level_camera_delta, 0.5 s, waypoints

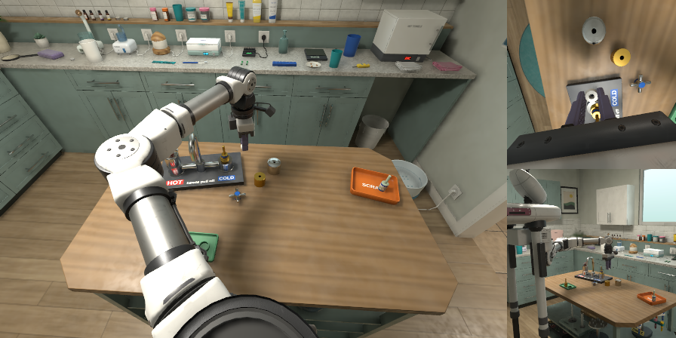R -32 489 595, 0 100 1, 19 1 -98, 22. Base. Head -4 46. Camera 1460, 0 72 70, 100 0 0

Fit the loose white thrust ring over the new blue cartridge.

R430471490500485499496 B500500500
